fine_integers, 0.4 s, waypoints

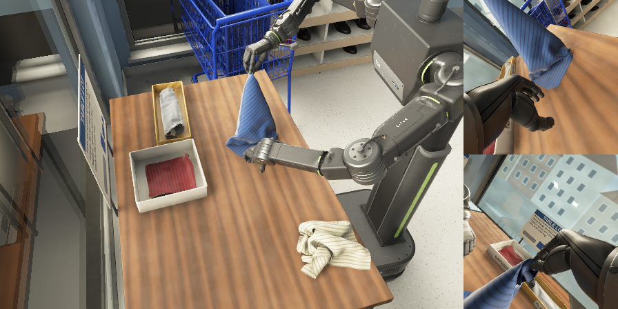R 512 -221 1112, 43 27 -86, 81 30 50, 0, tips 13 30 106, 16 42 105, 2 40 106, -11 39 102, -23 40 91. L 541 26 890, 0 -2 -100, -15 99 -2, 41, tips 13 -13 104, 18 -66 105, 3 -67 105, -11 -67 102, -23 -69 91. Base. Camera 770 876 1906, -11 -67 -74, -98 19 -3
51179,-22086,111231,15929,23524,7099,0,1285,3035,10555,1608,4193,10533,159,4017,10625,-1098,3869,10219,-2287,3952,9142,54100,2594,88955,-2344,31301,-353,4130,1264,-1262,10412,1796,-6622,10513,333,-6682,10534,-1067,-6699,10209,-2337,-6861,9143,0,0,0

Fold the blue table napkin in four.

51253,-22083,111261,15932,23527,7106,0,1548,5674,9454,1641,2786,9909,384,3195,10170,-1096,3940,10217,-2281,3949,9143,54115,-2505,86955,-2389,31326,-523,4153,1275,-1233,10415,1793,-6633,10513,330,-6668,10532,-1069,-6683,10207,-2337,-6865,9141,7,6,2
